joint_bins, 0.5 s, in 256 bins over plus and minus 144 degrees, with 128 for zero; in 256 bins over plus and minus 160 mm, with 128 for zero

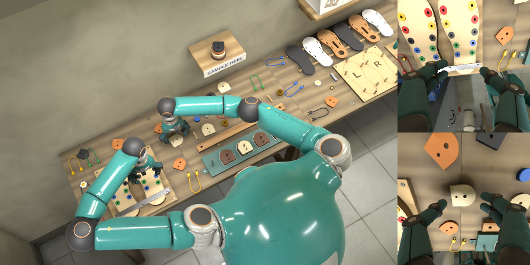R joints 100 4 -62 50 70 -94 149, 517 125 43, -1 -3 -100, 8 -100 3, 62, tips 0 -40 145, 12 39 147, -12 39 147. L joints 95 97 -72 130 -79 82 -45, 374 303 143, 0 0 -100, -18 -98 0, 59, tips 0 39 146, 12 -37 147, -12 -38 147. Torso joints 435. Base. Camera -219 316 1475, 44 -17 -88, -47 -88 -6

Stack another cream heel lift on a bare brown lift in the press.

127 127 126 127 128 131 127 124 128 129 128 128 126 128 128 126 128 128 128 128 128 128 128 128 119 128 128 128 128 128 128 128 128 128 129 128 128 128
